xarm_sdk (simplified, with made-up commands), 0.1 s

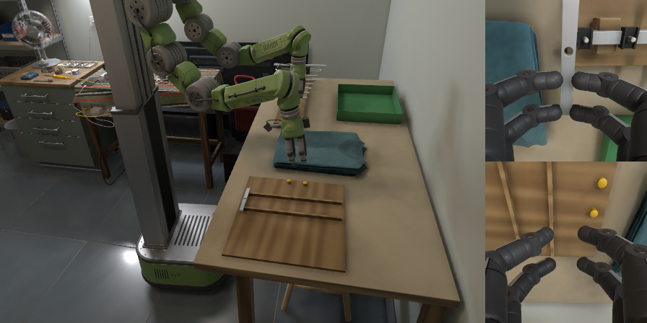R 570 -375 165, 19 -1 -98, 3 100 0, 23, tips 18 -19 147, 18 19 147, -18 19 146, -18 -19 146. L 567 120 164, 0 -1 -100, 13 99 -1, 7, tips 18 12 130, 18 -11 130, -18 -11 130, -18 12 130. Base. Camera 542 -1425 827, -12 83 -54, 99 12 -4
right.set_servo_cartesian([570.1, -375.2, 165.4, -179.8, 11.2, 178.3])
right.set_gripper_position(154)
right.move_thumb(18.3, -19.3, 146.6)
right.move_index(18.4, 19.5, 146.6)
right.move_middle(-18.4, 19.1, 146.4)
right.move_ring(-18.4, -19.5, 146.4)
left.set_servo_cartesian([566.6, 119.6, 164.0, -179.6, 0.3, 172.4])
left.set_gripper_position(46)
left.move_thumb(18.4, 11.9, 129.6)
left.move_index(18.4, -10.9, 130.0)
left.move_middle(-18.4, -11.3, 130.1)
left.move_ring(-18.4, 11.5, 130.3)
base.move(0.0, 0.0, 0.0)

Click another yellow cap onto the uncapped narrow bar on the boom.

right.set_servo_cartesian([570.4, -376.8, 164.6, -180.0, 11.2, 178.3])
right.set_gripper_position(152)
right.move_thumb(18.3, -19.6, 146.6)
right.move_index(18.4, 19.6, 146.8)
right.move_middle(-18.4, 18.7, 146.6)
right.move_ring(-18.4, -19.3, 146.5)
left.set_servo_cartesian([567.0, 117.9, 164.0, -179.8, 0.2, 172.4])
left.set_gripper_position(0)
left.move_thumb(18.4, 9.1, 128.4)
left.move_index(18.4, -4.2, 126.1)
left.move_middle(-18.4, -4.1, 126.0)
left.move_ring(-18.4, 3.4, 125.7)
base.move(-6.9, 19.9, 2.6)
